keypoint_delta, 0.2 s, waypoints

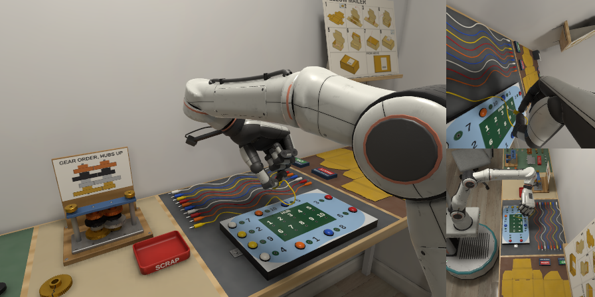R 137 309 620, 44 83 -34, 62 0 78, 0, tips 24 53 155, 26 77 157, 9 63 93, -14 59 83, -31 58 76. Base. Camera 419, -1 31 95, 100 3 0

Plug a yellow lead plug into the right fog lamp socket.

R474505479524489506520490509t500503499i500497499m500500501r500500500l501500501 B500500500
